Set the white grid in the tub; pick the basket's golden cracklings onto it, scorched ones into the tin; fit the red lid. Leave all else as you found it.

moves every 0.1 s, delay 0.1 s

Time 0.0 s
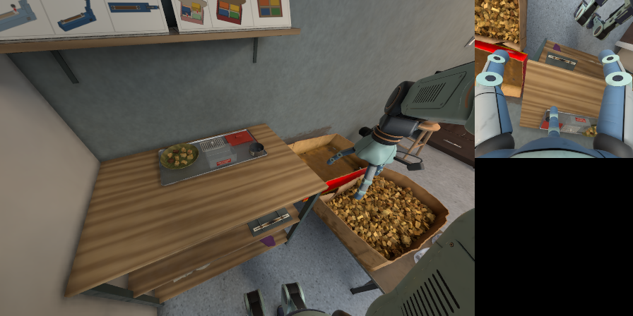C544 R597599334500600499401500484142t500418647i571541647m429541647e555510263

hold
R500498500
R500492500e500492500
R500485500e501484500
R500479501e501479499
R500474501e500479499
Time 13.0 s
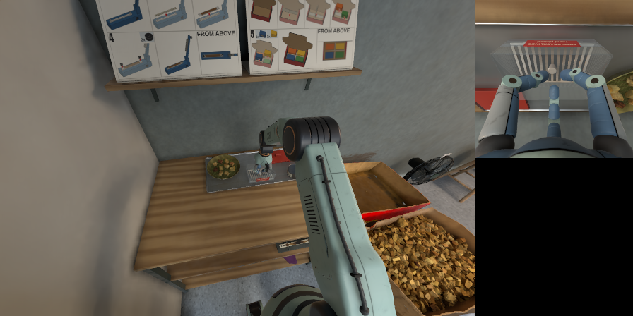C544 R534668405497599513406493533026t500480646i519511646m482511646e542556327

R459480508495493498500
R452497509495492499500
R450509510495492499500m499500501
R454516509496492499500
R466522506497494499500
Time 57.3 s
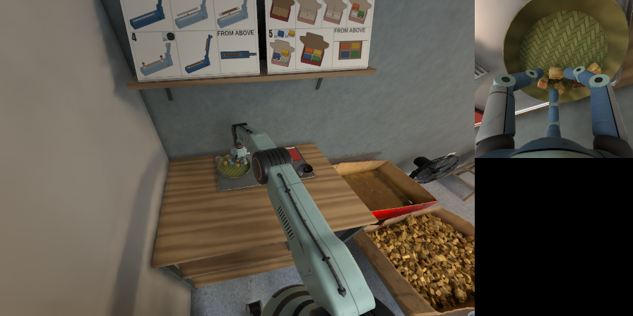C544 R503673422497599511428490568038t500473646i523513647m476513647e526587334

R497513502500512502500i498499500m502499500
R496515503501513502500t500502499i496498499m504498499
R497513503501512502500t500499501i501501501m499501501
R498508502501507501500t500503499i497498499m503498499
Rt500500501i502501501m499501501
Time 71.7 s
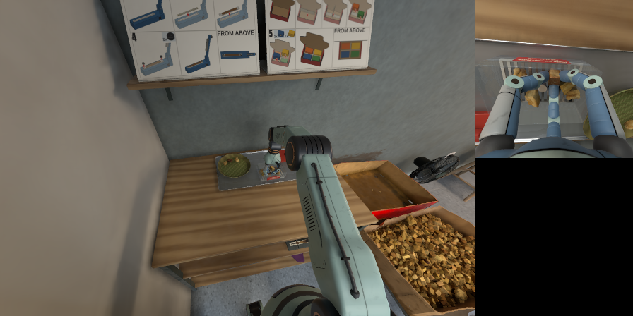C544 R549677402496599484404501527017t500484646i515509646m486508646e550575335

hold
hold
hold
hold
hold
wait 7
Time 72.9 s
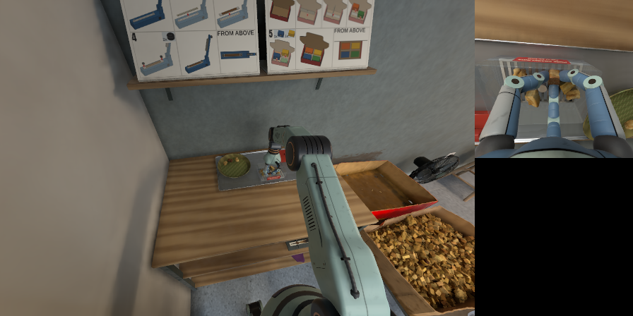C544 R549677402496599484404501527017t500484646i515509646m486508646e550575335

hold
hold
hold
hold
hold
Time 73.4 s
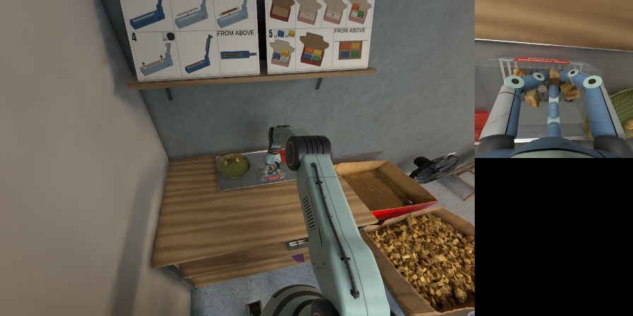C544 R549677402496599484404501527017t500484646i515509646m486508646e550575335

hold
hold
hold
hold
hold
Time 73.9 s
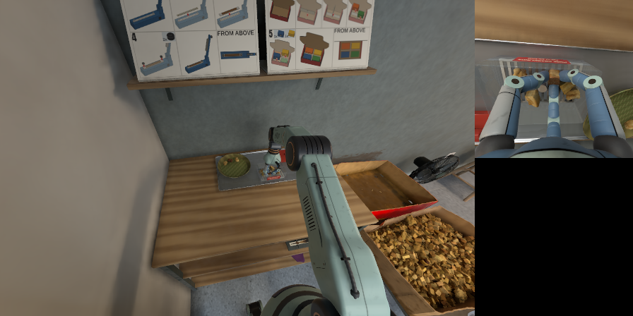C544 R549677402496599484404501527017t500484646i515509646m486508646e550575335

hold
hold
hold
hold
hold
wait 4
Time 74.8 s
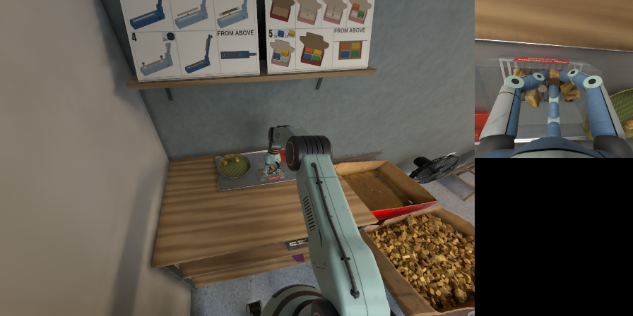C544 R549677402496599484404501527017t500484646i515509646m486508646e550575335

hold
hold
hold
hold
hold
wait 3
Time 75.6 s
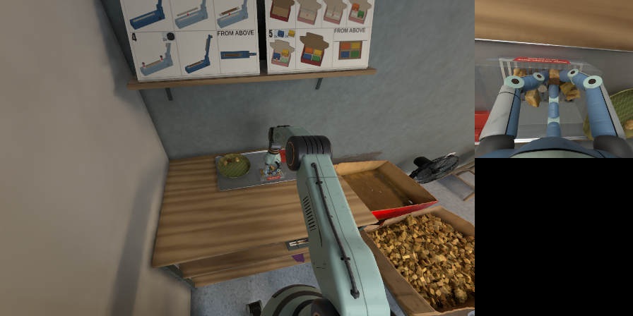C544 R549677402496599484404501527017t500484646i515509646m486508646e550575335

hold
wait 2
Ri495494497m502499498
Rt500502499i498497499m501499499
R500499500t500499500i500501500m499500500
R500498500t500498500i502501500m498501501
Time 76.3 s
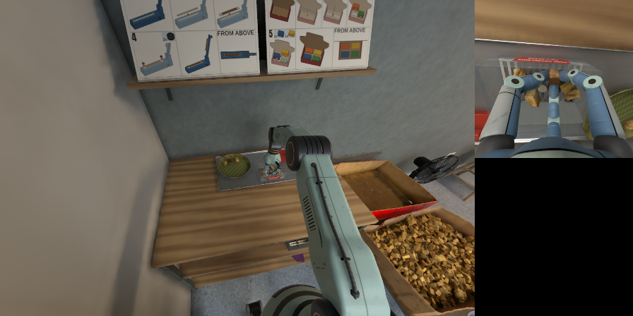C544 R549677402496599484404501527017t500484646i515509646m486508646e550575335

R500495500t500496500i504502500m496502501
R497485501t500493500i506503500m494504500
R492475503501500501500t500495500i504502500
R479473507503500501500
R466476512506499501500
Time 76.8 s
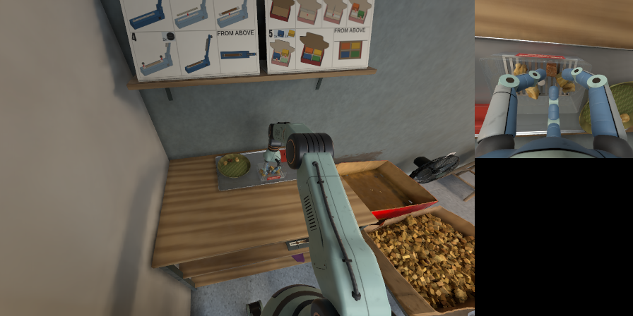C544 R547670403496599485404500527030t500476647i521512646m481511646e549571334

R458485515508498501500
R456494516509498501500
R454501516509498501500
R455505515509499502500
R455506516510499502500
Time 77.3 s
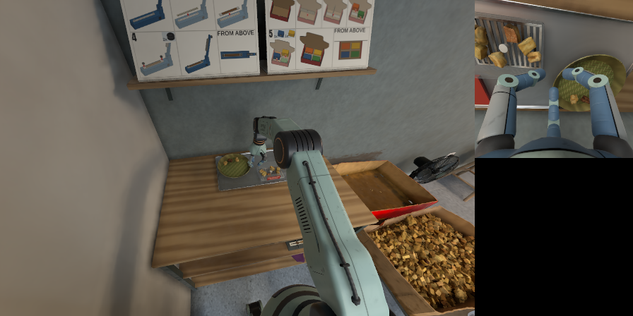C544 R525664411495600499403495523032t500476647i521512646m479512646e538569332

R454506516510498502500
R455506515510498502500
R455506516510498502500
R455508516509498501500
R456510516509499501500
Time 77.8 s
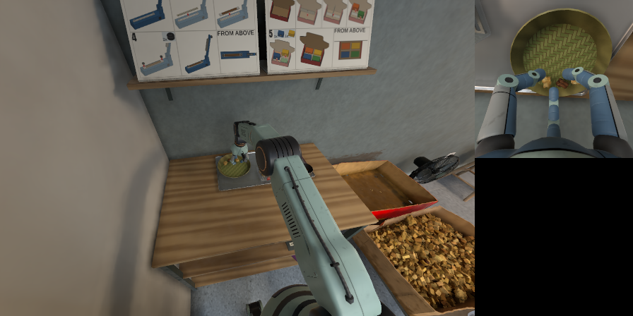C544 R500667421491598516402488519032t500476647i521512646m479512646e527575332

R465513512507499501500
R477513508505499501500
R488508505
hold
hold
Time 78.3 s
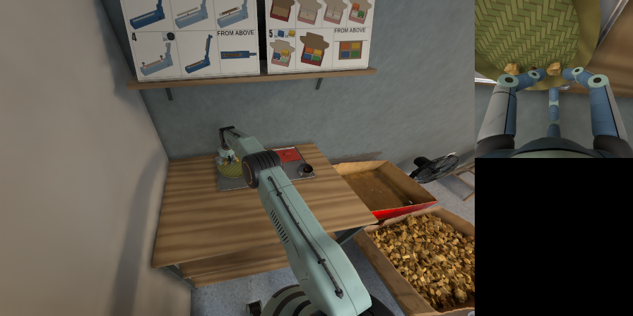C544 R484673427490596527402486515032t500476647i521512646m479512646e518588332

R501500500
R501501500
R501507500
R501514500
R500515500
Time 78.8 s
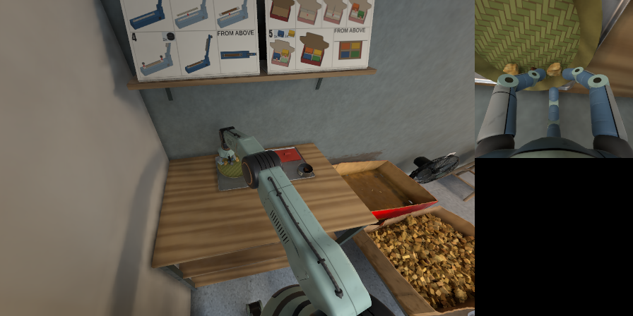C544 R484674427490596527402485515032t500476647i521512646m479512646e518589332

R500512500
R500507500
hold
hold
Rt500505500i496498500m504498500
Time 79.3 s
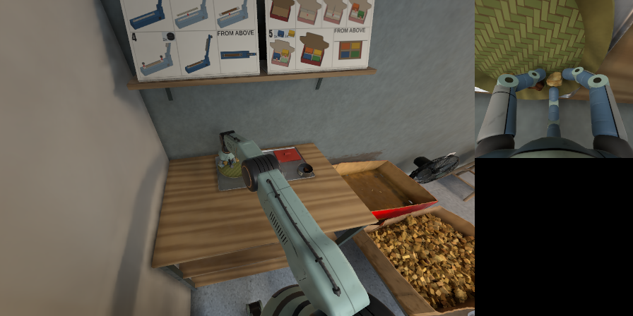C544 R484679427490596527402485515032t500476646i521512646m479512646e518593332

hold
Rt500505500i496498500
Rt500505500i496498500m504498500
Rt500505500i496498500m504498500
Rt500505500i501500500m499500500
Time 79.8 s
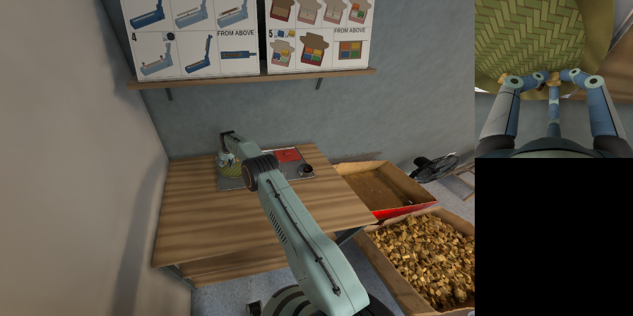C544 R484679427490596527402485515021t500484646i517510647m483510647e518593332

Rt500501500i499499500m501499500
Rt500503498i494496497m506497497
Rt500504497i491495496m509495496
hold
R500500500i493497497m506496497
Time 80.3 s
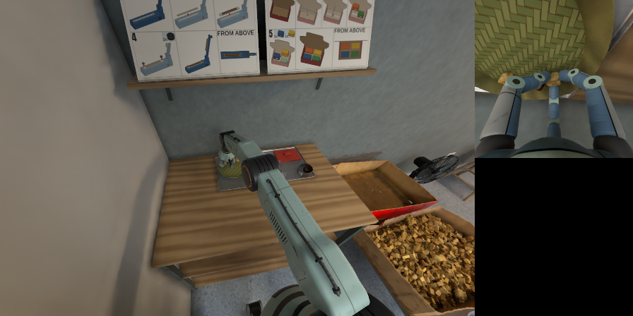C544 R484679427490596527402485515017t500485646i515509646m485509646e518593332

R500499500t500505498m506497498
Ri497498498
R500499500
R500497500
R501492500i498497499m504496498
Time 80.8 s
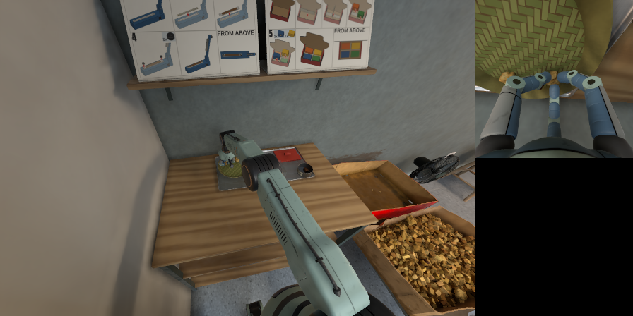C544 R484678427490596527402485515013t500487645i512508645m487509646e518592332

R504488499500499500500i498498500m503496498
R513480497500496500500i497498500m503498499
R524475494499492499500t500501500i497499499
R534477492499488498500t500500503i500500503m500501503
R525489495499490498500i500500503
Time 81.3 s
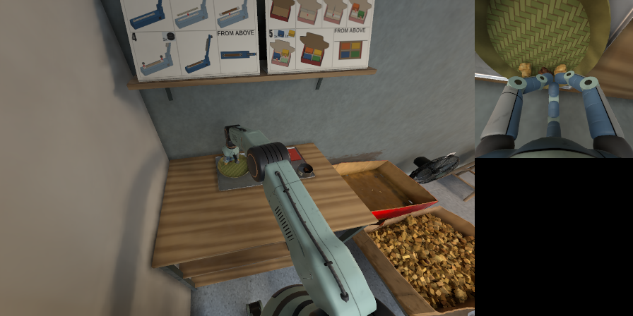C544 R491668425489596526401486507004t500490644i509505644m491505644e522580332

R510496498t500502502i499500502m501500502
Rt500505500i496498500m504498500
Rt500506500i495497500m504497500
R496501501t500490500i507504500m493504500
R483504504501502500500t500480500i515508500m485508500
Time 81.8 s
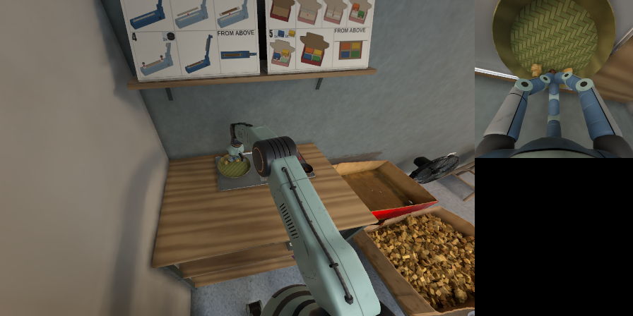C544 R496667424488596524401488500001t500493648i508505648m492505647e526574331

R472509507501504500500t500483499i514508499
R471514507501504499500m491505500
R477515506501503499500
R489509503
hold
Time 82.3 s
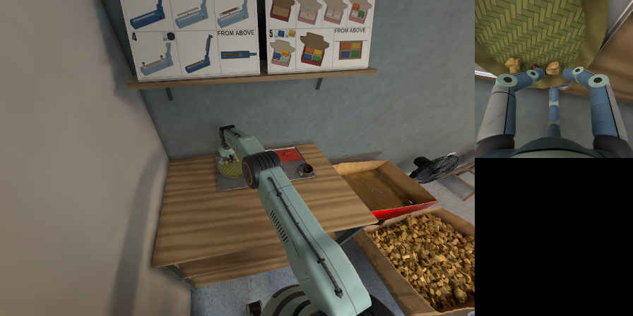C544 R484672427491596526401489506035t500474647i522513646m478513647e519589332

hold
R500500500
R500502501500501501500t500498500i501501500m499501500
R501509502500504501500
R503515502500506502500t500499500
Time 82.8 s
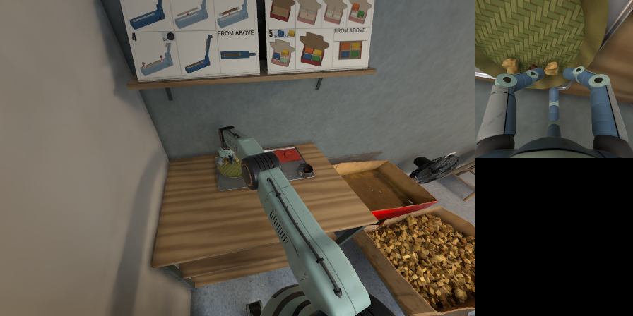C544 R484673428490596526401488507037t500473647i523513646m477513647e518590332

R502516502500506502500
R502511502500504501500
R501506501
hold
hold
Rt500505500i496498500m505497500
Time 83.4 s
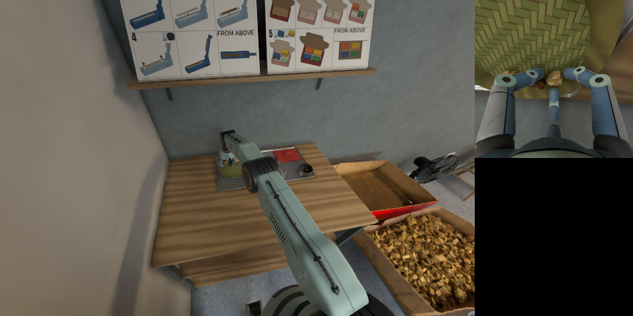C544 R485679429490596527402486515038t500473646i523514646m477514647e519595333

hold
Rt500505500i496498500m505497500
Rt500505500i496497500m505497500
Rt500505500i496497500m505497500
Rt500505500i496497500m505497500
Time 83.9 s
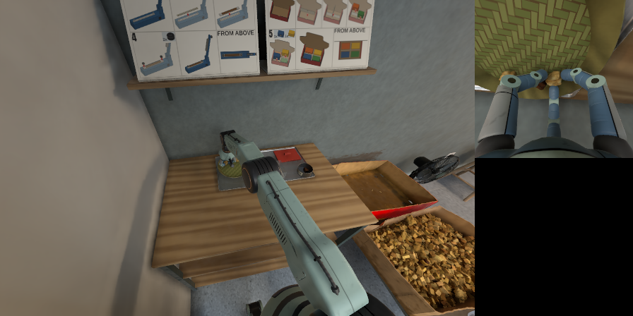C544 R485679428490596527402486514024t500480646i518511646m483510647e519595333

Rt500505500i496498500m503498499
Rt500501500i498499500
Rt500503498i495498497m506497497
hold
hold
hold
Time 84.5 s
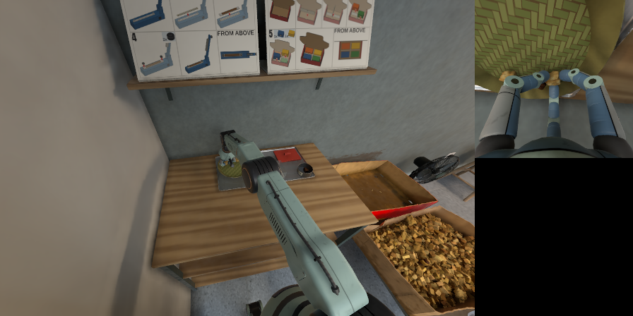C544 R485679428490596527402486514019t500483646i516509646m485509647e519595333

R500500499t500502499m505497498
R501500498i496498499
R502500497
R504500497
R504500496
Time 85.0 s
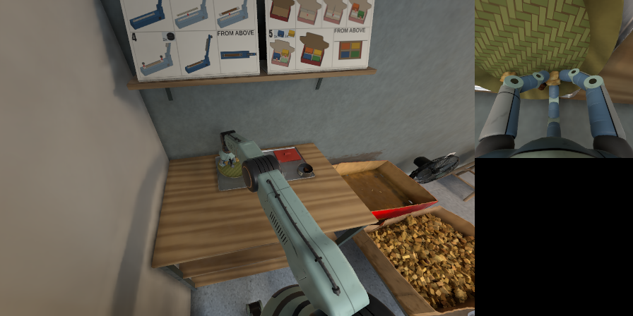C544 R485679428490596527402486514019t500483646i516509646m485508647e519593333

R503500496
R503500497
hold
hold
hold
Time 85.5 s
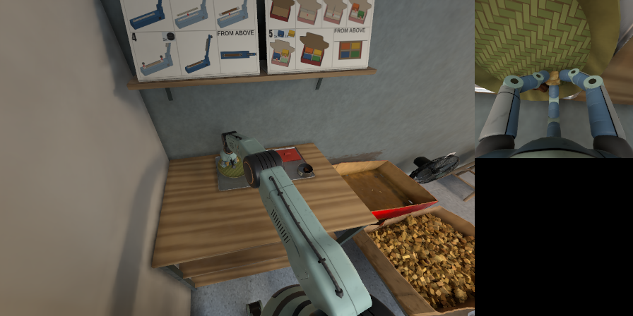C544 R487679426490596527402486514019t500483646i516509647m486508647e520588332

Ri498498499m503498499
Rt500501500i499500500m501500500
Rt500498500i501501500m499501500
Rt500496500i503502500m497502500
Rt500493500i506503500m493504500
Rt500488500i510506500m488507499
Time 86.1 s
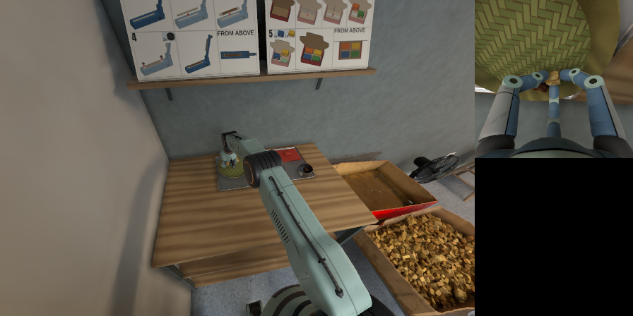C544 R487679426490596527402486514022t500481646i518510647m484509647e520588332

Ri508504500m491505500
Ri505503500
Rt500497500i503502500m498501500
Rt500498501
Rt500498501
R498501502498500499500
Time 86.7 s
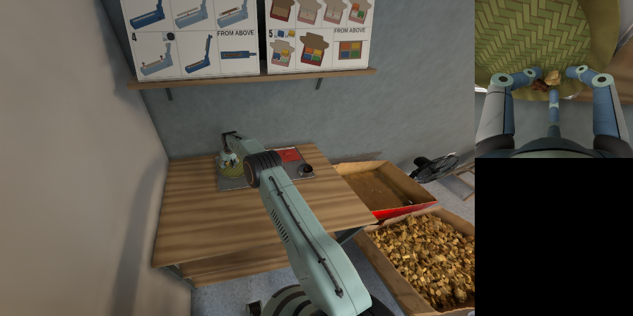C544 R487679426490596527402486514045t500469646i527515646m474515647e519588332

R498501503497500499500
R499501502498500499500i499500500
Rt500499500
hold
hold
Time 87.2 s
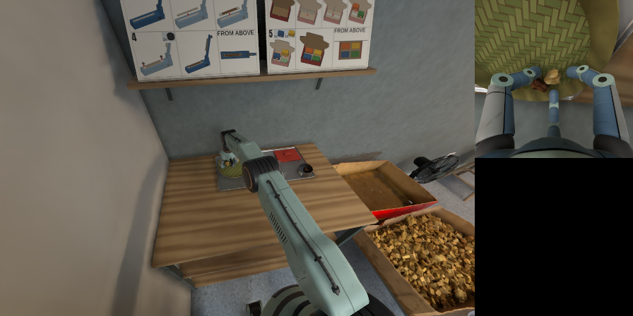C544 R486679427492597524402488515047t500468647i527516646m473516647e519595333

Rt500505500i496497500m504497500
hold
Rt500505500i496497500m504497500
Rt500505500i496498500m505498500
Rt500505500i496498500m505498500
Rt500505500i496498500m505498500
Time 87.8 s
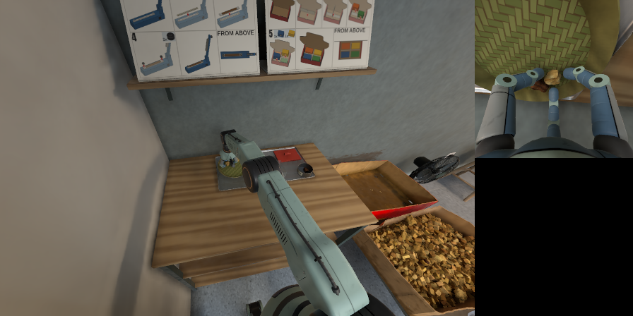C544 R486679427492597524402488515035t500474647i522513647m478512647e519595333

Rt500505500i496498500m505497500
Rt500505500i496498500m505497500
Rt500505500i496497500m505497500
Rt500505500i496497500m505497500
Rt500502499i498499499m502498499
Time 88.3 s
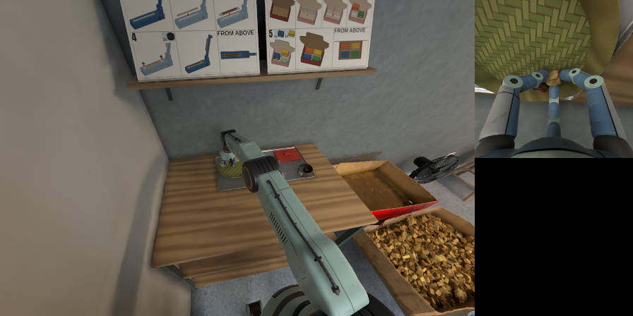C544 R486679427492597524402488515021t500482647i517510647m485509647e519595333

Rt500505497i494497496m506496496
Rt500506497i493496496m508495495
Rm507496496
hold
R500499500
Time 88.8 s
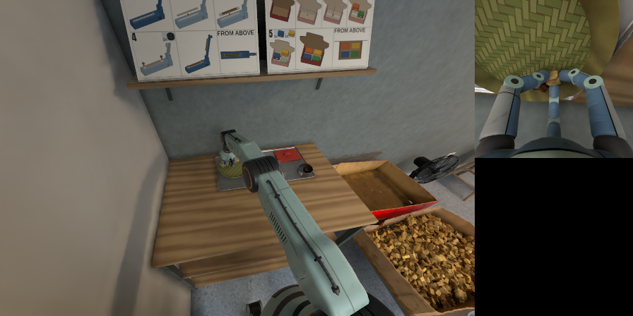C544 R486679427492597524402488515018t500483647i516509646m486508646e519595333

R500498500
R500497499
R501496500
R503494499m504496498
R510491497499497500500t500504498
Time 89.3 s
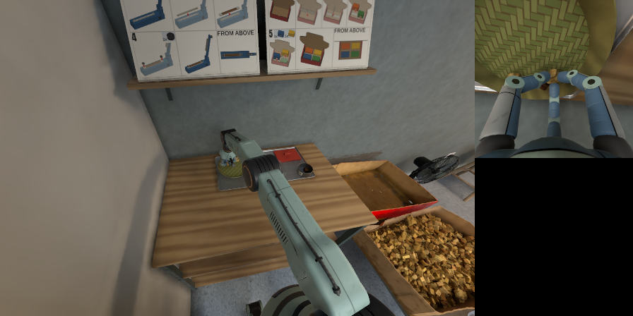C544 R486677427492597524402488515012t500486646i512508645m490507645e519593333

R522487495499492499500i497498499m503498499
R533486493498489498500t500501500
R539487491497486498500t500496503i505502503m496503503
R529492493498488498500t500500502i502501503m499501503
R513496497t500502502i500500503
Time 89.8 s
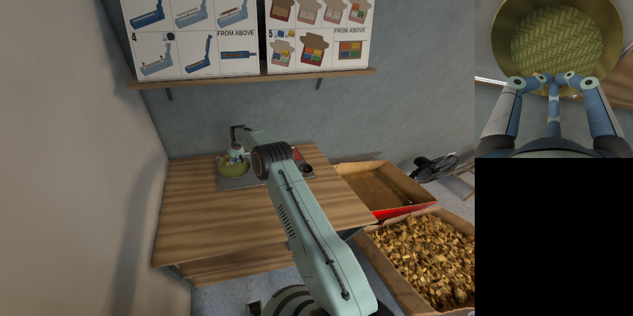C544 R500671423490598520400490499005t500488645i510506644m492505644e526578333

Rt500504500m503498501
Rt500505500i496498500m504498500
R500500501t500497500i503502500m495503500
R500499508502503501500t500483500i513507500m485509500
R498499517503507501500
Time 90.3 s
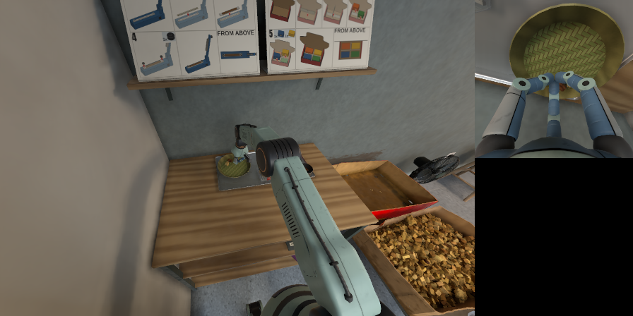C544 R503670423490598519401491494004t500491647i510506647m492505647e528576332

R497500523504510502500i509505500
R497502525505512502500
R498505521505511502500
R498508516504509502500m499500500
R499506509503505501500
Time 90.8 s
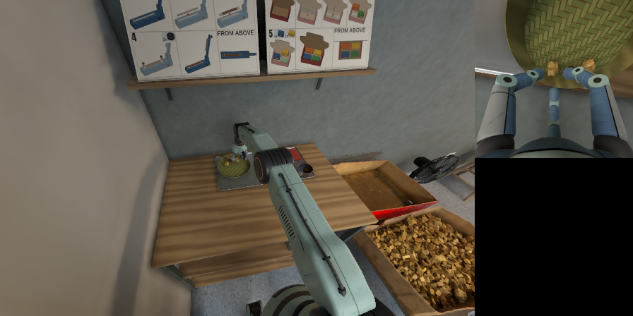C544 R502671434491596528401488511035t500474646i522513647m478513647e527589335

hold
hold
hold
R499508500i499500500m501500500
R499515501t500504499i495497498m505497498
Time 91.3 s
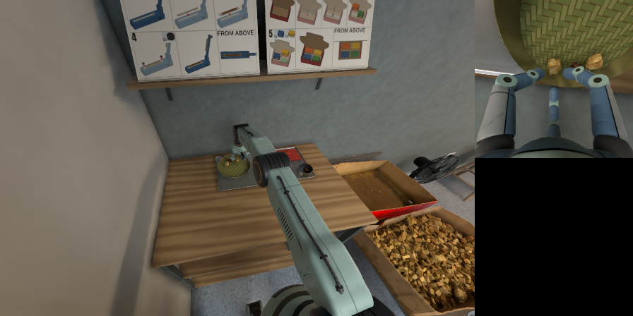C544 R502672436492595530402487515036t500474646i522513647m478513647e527592335

R499516501t500501500i499500500m501499500
R500512500501499500500t500503499i496497498m504497498
R500507500t500499501i501501501m499501501
hold
hold
